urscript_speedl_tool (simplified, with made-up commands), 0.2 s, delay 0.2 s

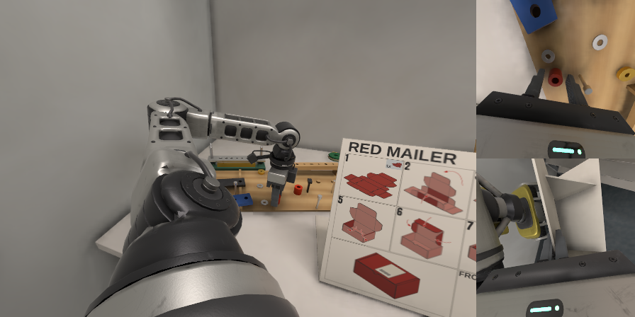R 225 231 -140, -54 81 20, 83 49 25, 3. L 122 379 433, 0 100 0, 42 0 91, 42. Base. Head 74 29. Camera 406, 0 48 88, 100 0 0

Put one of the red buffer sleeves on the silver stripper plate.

right: speedl(in_tool([0.000, 0.000, 0.000, 0.00, 0.00, 0.00]), a=5)
right: rq_move(255)
left: speedl(in_tool([0.002, -0.001, 0.001, -0.01, -0.02, 0.00]), a=5)
left: rq_move(242)
set_base([0.000, 0.000, 0.00])
set_head([0.00, 0.00])
